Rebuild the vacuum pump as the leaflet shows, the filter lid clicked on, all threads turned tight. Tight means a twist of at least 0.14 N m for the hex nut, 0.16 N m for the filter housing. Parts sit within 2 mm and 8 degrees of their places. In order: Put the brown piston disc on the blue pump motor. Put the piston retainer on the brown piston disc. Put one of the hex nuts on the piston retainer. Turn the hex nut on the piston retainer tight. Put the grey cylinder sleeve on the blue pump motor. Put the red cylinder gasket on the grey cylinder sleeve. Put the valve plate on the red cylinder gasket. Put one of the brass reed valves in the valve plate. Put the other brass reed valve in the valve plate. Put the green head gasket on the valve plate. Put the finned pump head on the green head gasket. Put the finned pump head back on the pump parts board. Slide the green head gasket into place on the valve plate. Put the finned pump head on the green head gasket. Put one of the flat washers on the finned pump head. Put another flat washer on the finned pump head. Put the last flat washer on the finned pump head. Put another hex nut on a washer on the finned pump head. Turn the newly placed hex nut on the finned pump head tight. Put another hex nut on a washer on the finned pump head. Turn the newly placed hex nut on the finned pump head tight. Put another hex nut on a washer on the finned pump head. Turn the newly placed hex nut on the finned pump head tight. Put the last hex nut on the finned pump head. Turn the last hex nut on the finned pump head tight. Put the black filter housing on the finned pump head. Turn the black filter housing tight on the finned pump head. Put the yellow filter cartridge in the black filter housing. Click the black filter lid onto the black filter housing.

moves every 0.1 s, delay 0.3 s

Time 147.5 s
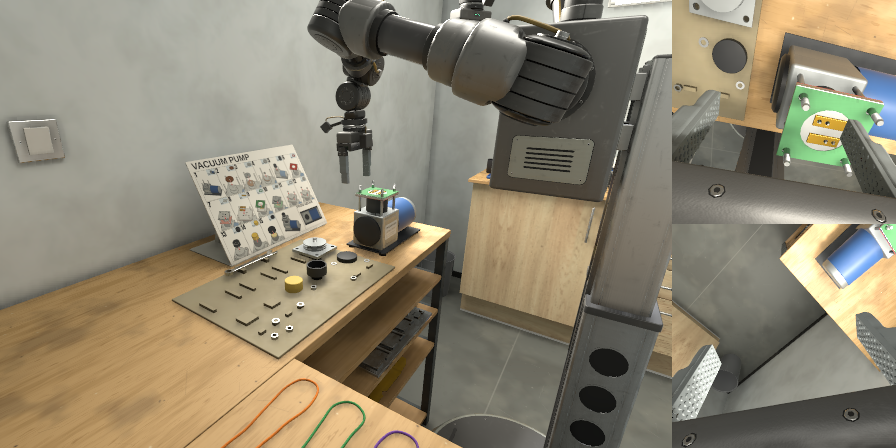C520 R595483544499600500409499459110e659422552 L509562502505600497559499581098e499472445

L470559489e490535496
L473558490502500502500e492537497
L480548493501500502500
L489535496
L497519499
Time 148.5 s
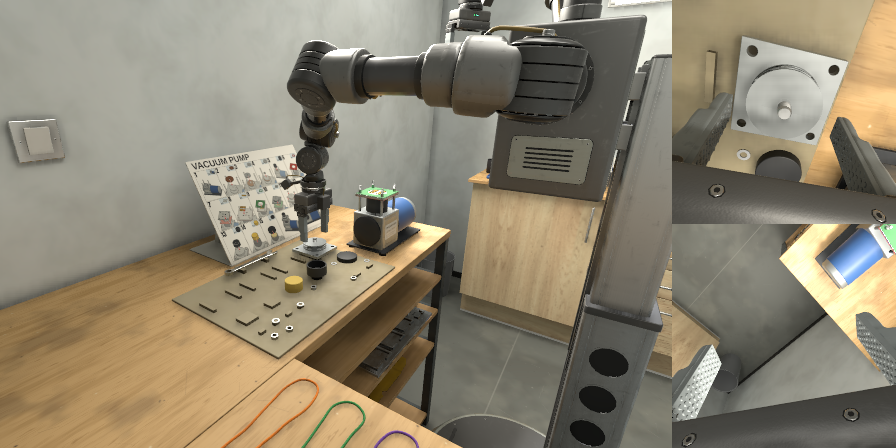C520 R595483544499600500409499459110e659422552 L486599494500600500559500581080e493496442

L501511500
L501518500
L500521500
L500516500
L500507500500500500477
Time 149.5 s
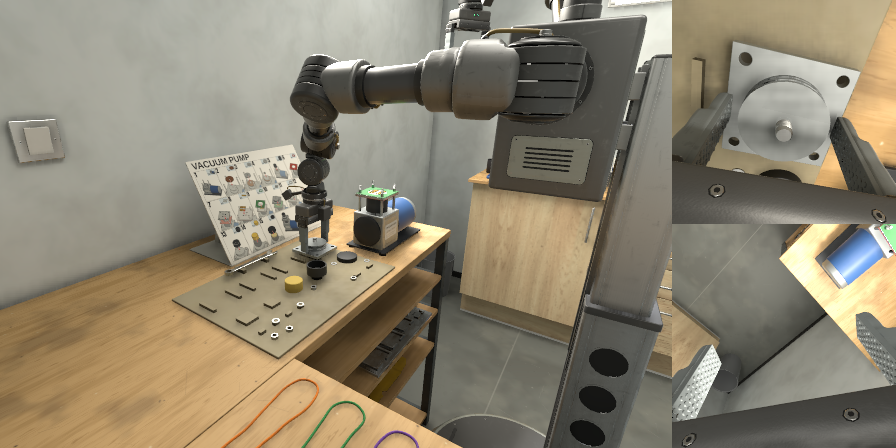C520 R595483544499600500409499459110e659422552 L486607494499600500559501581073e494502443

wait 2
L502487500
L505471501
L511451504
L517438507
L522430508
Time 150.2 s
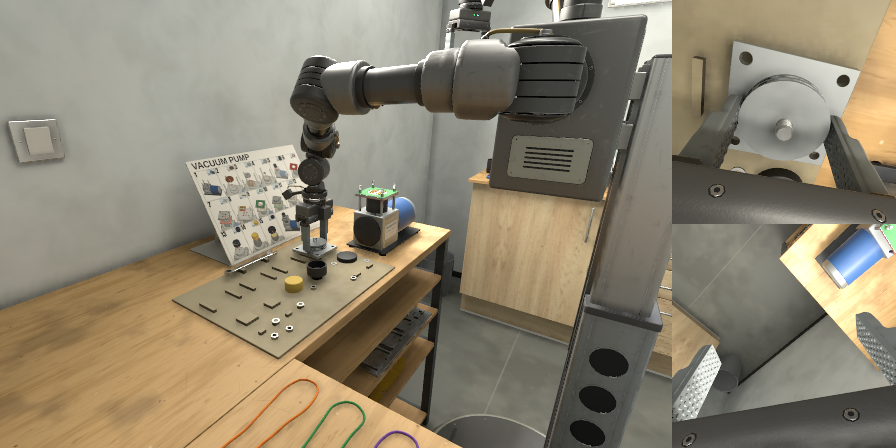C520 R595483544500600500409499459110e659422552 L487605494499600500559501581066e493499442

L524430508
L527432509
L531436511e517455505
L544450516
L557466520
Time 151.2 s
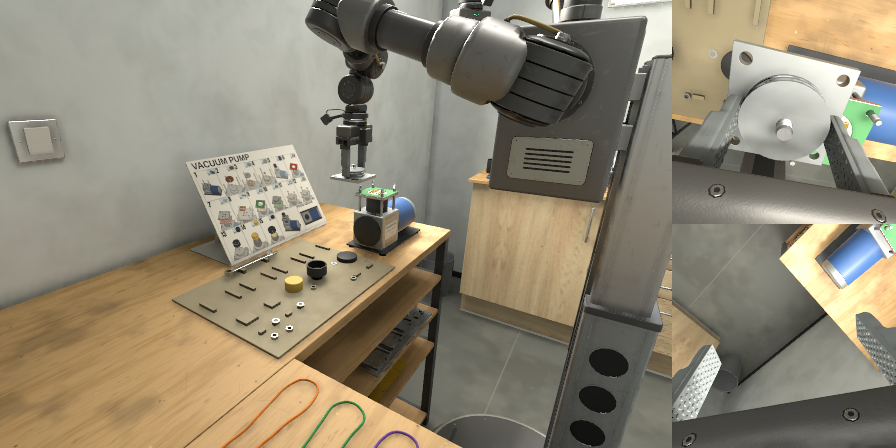C520 R595483544499600500409499459110e659422551 L520557506499600500559501581066e507468451

L504506501
hold
hold
hold
hold
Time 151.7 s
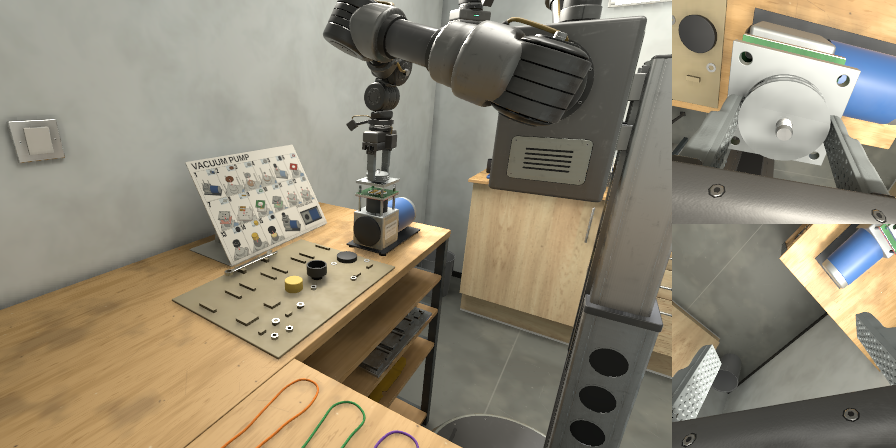C520 R595483544500600500409500459110e659422551 L531562510499600500559501581066e510472456

L499500499
L499502499
L499504499
L500505500
L501505500
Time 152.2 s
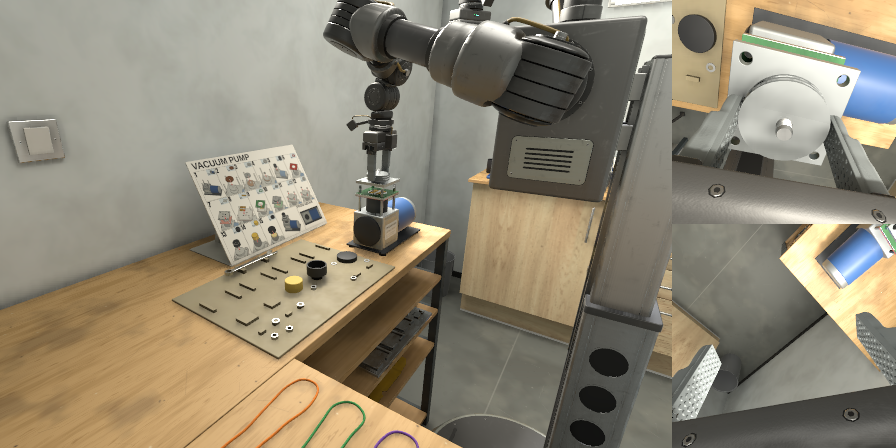C520 R595483544499600500409499459110e659422551 L531562510499600500559501581066e510472456

L501505500
L500505499
L500504499
L500504500
L500505500
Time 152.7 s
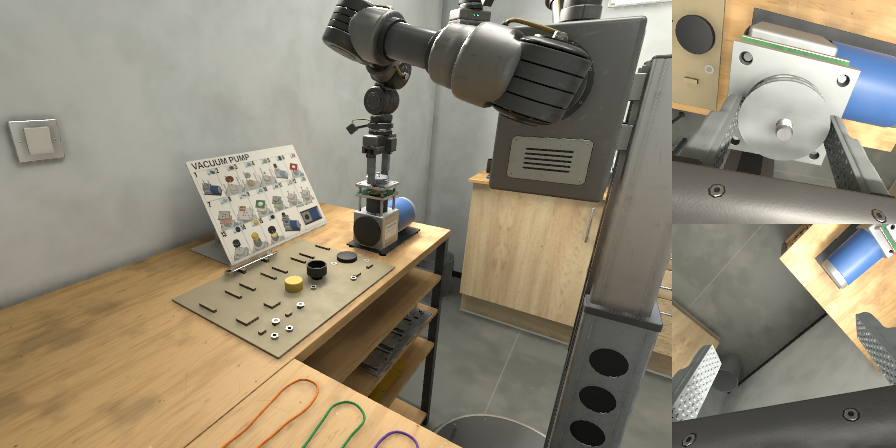C520 R595483544499600500409499459110e659422551 L531564510499600499559501581066e510474457

L500505500
L500505499
L500506499
hold
L499501500
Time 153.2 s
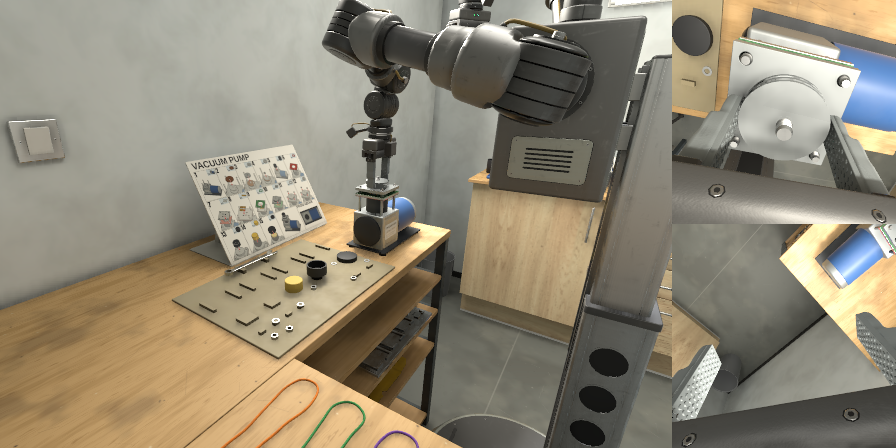C520 R595483544499600500409499459110e659422551 L531567510499600500559501581066e509476457

hold
hold
hold
L500500499500500500510
L500500499500500500507
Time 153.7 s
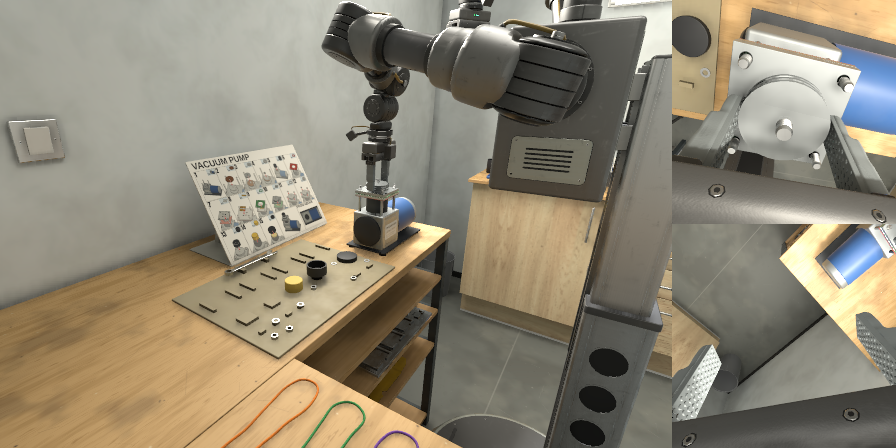C520 R595483544499600500409499459110e659422551 L531568510499600500559501581066e509477457

hold
hold
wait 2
L500491500
L499481499500499500460
L492469491500494500460e497474487
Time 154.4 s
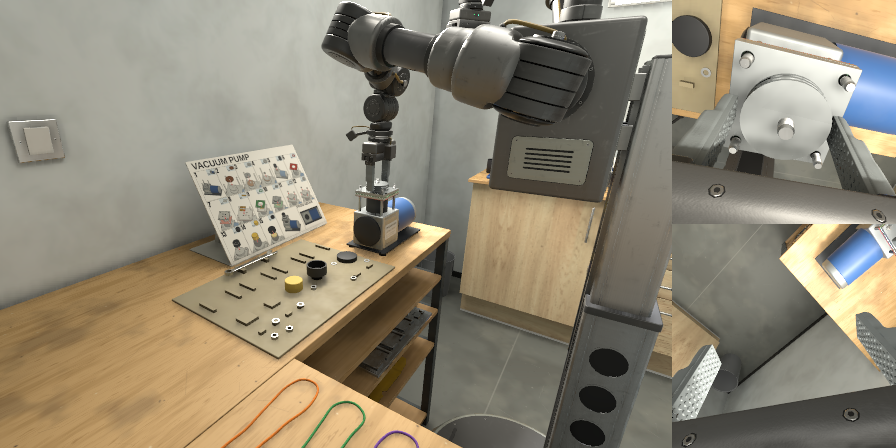C520 R595483544499600500409499459110e659422551 L531568510499600500559501581073e509477457

L483465480500487500490e492465477
L467474463499481501490e479472464
L454495449498477501490e468491457
L458521452499476499474
L464537462500476499500
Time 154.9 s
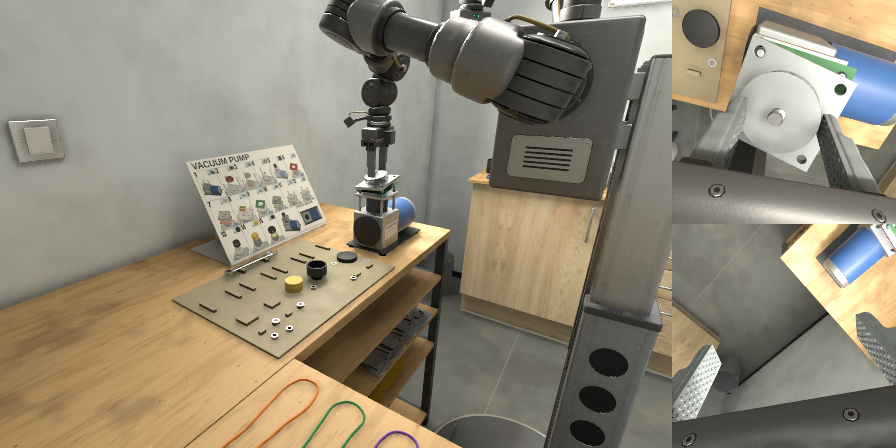C520 R596484545499600499409499459110e659422552 L526556505499600500547500588056e505466449

L480530480499484500500
L494513494499493501500
hold
hold
hold
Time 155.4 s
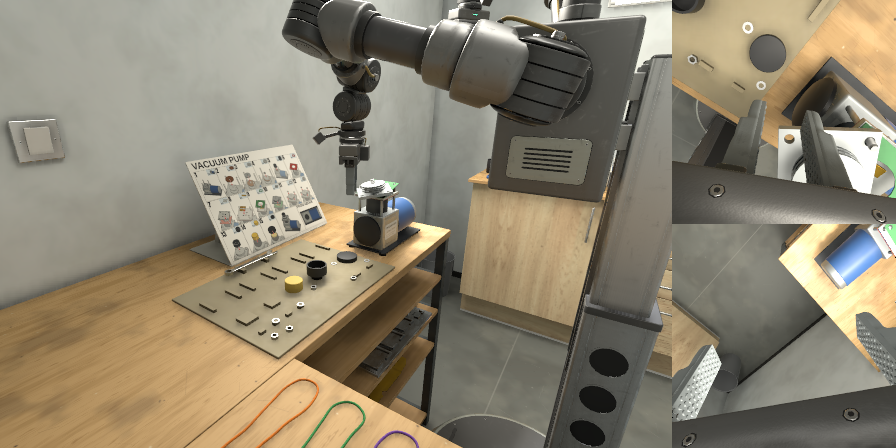C520 R594483544500600500409500459110e659422552 L511567489500600499518500598030e493474436

hold
hold
hold
hold
hold
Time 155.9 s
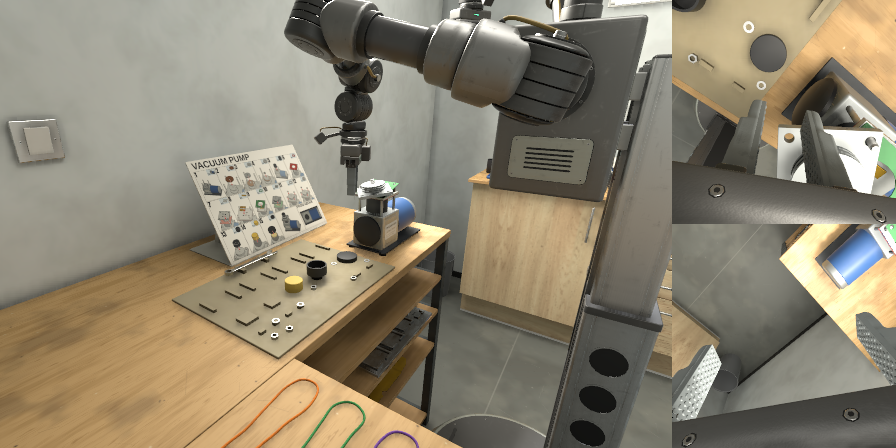C520 R595483544500600500409500459110e659422552 L512567489500600499518501598030e493474436

hold
hold
hold
hold
hold
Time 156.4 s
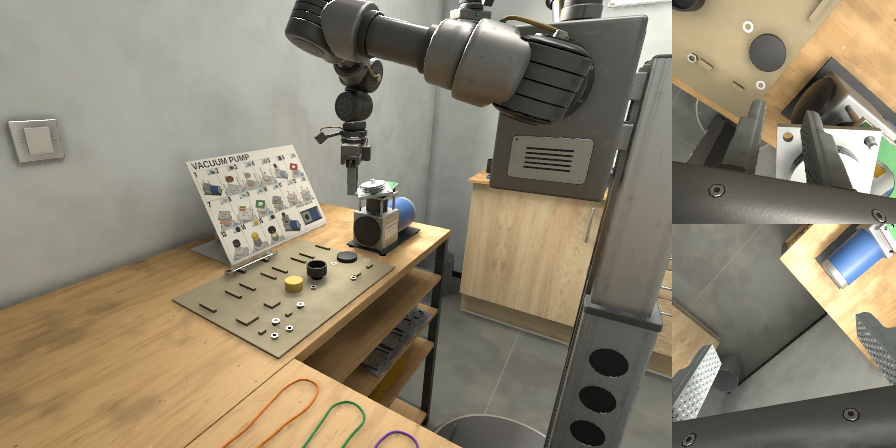C520 R595483544499600500409499459110e659422552 L512567489500600499518501598030e493473436

hold
L500495500
L501488500
L504475503500497497500
L512467507500493493540
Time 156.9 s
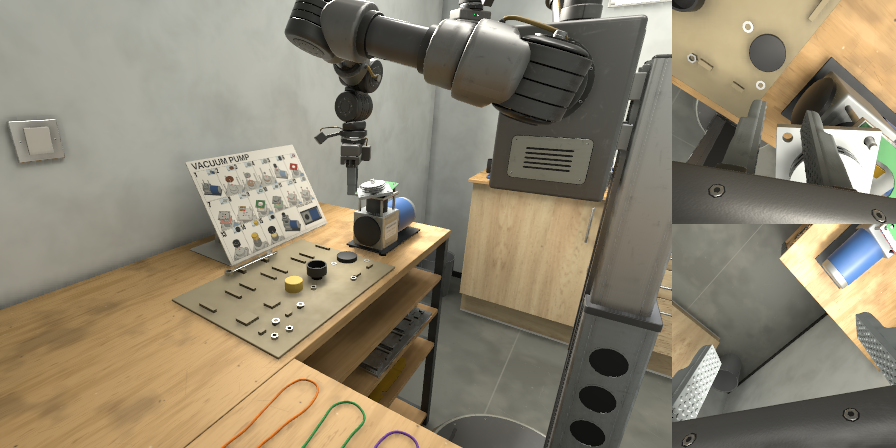C520 R595483544499600500409499459110e659422552 L512566489500600499518501598030e493473436

L525472518501488489540
L537486526501486487540
L533504524500489489540
L521513516500494494535
L509512507
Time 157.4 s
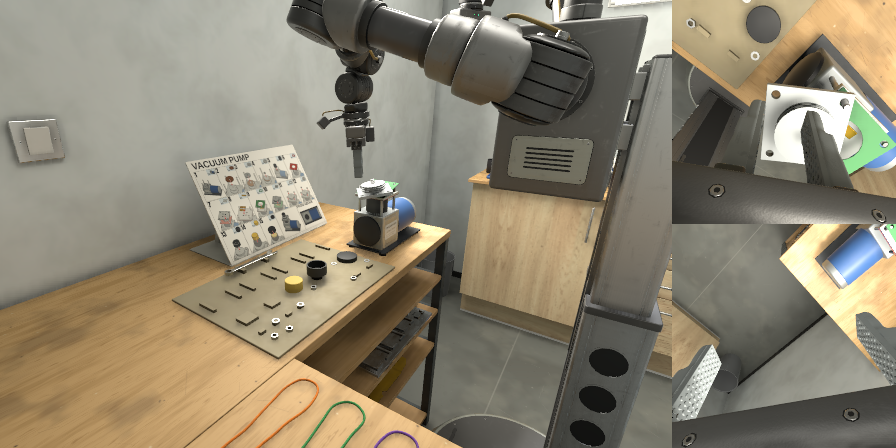C520 R595483544499600500409499459110e659422552 L521555495512599501505498600045e495470437

L503505502501499499500
L500501499
hold
hold
L500505500
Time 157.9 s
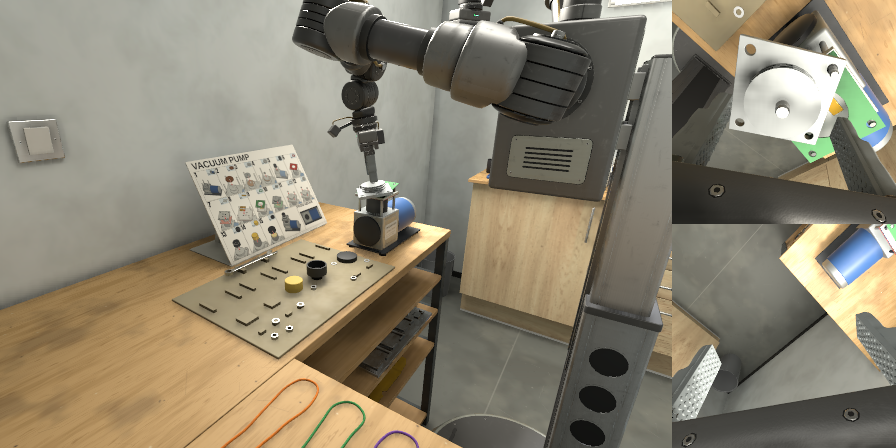C520 R595483544499600500409499459110e659422552 L526559499518598502499498600080e496475441

L501511499501500500500
L503518498
L504520499
L503515500
L501507501500500500477
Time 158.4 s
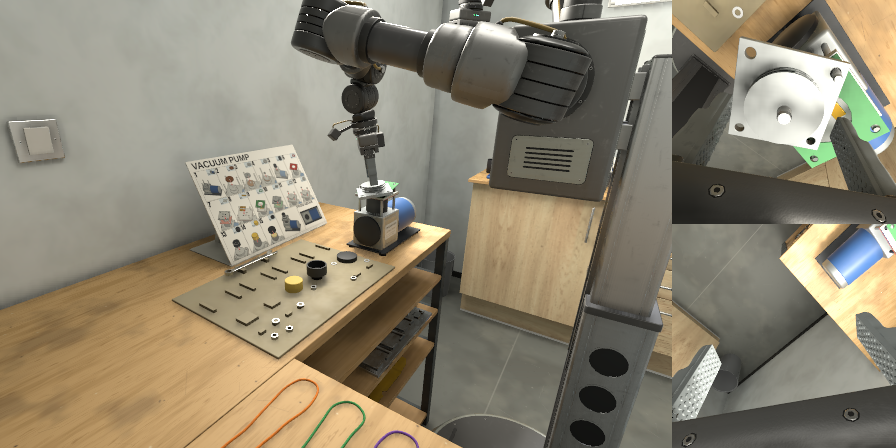C520 R595483544499600500409499459110e659422552 L526562499518598503499497600080e495477440

hold
hold
hold
hold
hold
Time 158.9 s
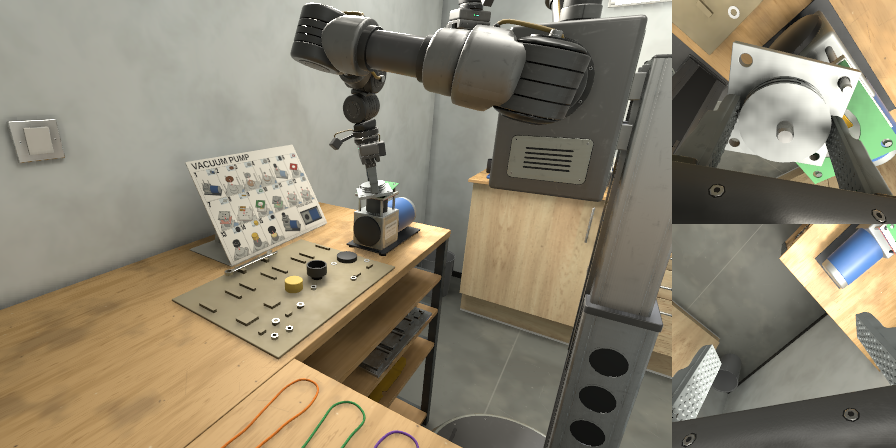C520 R595483544499600500409499459110e659422552 L527566499518598503499497600066e495480441

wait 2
L500499499
L500498499499500502500
L500497499499500503500
L500495499500500505500
L501495499500500505500e506489504
L501495499500499505500
L501495499499500505500
